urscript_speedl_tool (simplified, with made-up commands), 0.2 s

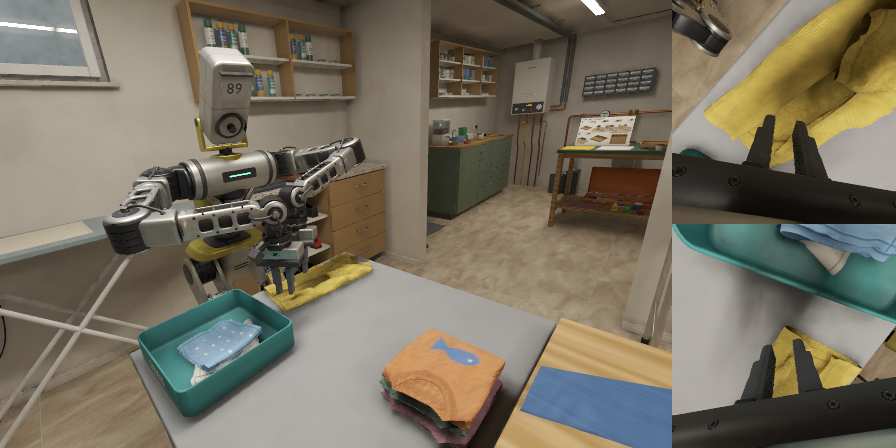R -157 390 688, 1 100 3, -98 0 20, 21. L -134 394 807, -1 100 -9, 98 -1 -19, 21. Base. Camera 460, -2 31 95, 100 7 0

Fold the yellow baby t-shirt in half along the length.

right: speedl(in_tool([0.004, 0.000, -0.005, -0.04, 0.01, -0.64]), a=5)
right: rq_move(199)
left: speedl(in_tool([0.001, -0.069, -0.007, -0.03, -0.08, -0.63]), a=5)
left: rq_move(199)
set_base([0.000, 0.000, 0.00])
